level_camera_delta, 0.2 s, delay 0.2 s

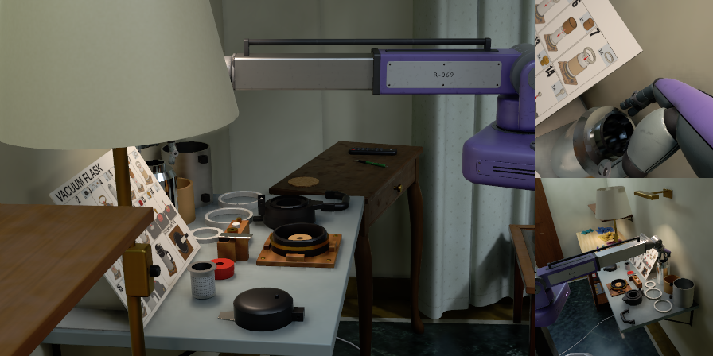R -290 505 1887, 0 100 0, -94 0 -33, 73, tips 15 3 122, 24 92 122, 7 92 123, -9 31 78, -18 32 70. Base. Camera 694, -1 28 96, 100 4 0

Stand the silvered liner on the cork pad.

R500505501500500500496t500504500i500496501m500497500r500500499l500501501
